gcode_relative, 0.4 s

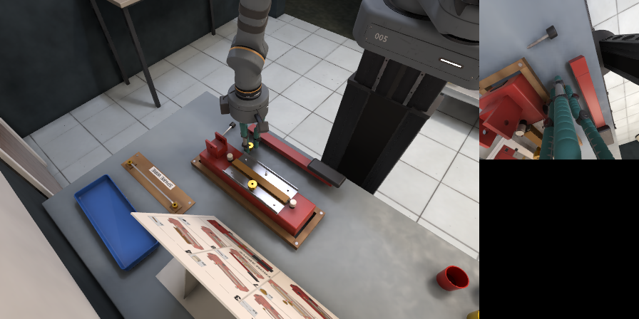R 328 -221 24, 0 1 -100, -96 -28 0, 23. Base. Camera 724 129 665, -42 -42 -80, -68 74 -3

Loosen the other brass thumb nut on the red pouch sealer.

G91 G1 X0.3 Y0.4 Z3.4 A0.0 B0.0 C-0.3 S30.7
